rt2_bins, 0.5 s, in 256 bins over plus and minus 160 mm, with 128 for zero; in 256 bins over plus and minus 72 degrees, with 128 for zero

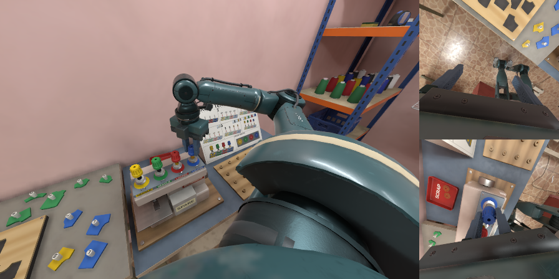R 360 -311 1021, 0 -1 -100, -98 -18 0, 29. L 323 330 1112, 0 0 -100, 0 -100 0, 110. Base. Head -51 37. Camera 84 -67 1340, 50 -62 -60, -78 -63 0

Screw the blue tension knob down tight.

0 128 127 129 128 128 127 161 128 128 128 128 128 128 0 128 128 128 128 128
